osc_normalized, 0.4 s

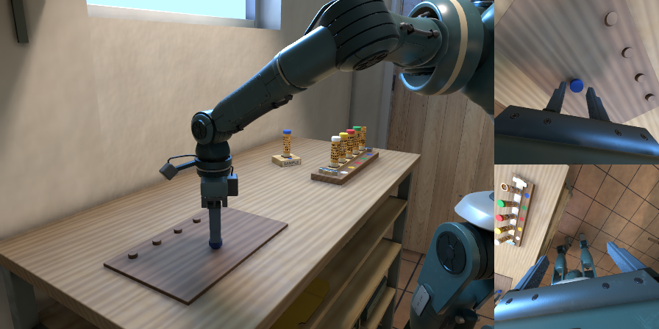R 399 -121 377, 0 0 -100, 0 -100 0, 110. L 2 645 46, 1 0 -100, 100 -1 1, 38. Base. Camera -690 648 392, 95 -9 -29, -10 -100 0

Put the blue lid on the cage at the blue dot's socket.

[0.000, 0.000, 0.000, 0.000, 0.000, 0.000, -1.00, 0.004, 0.000, -0.096, 0.000, 0.000, 0.000, 0.31, 0.000, 0.000, 0.000]
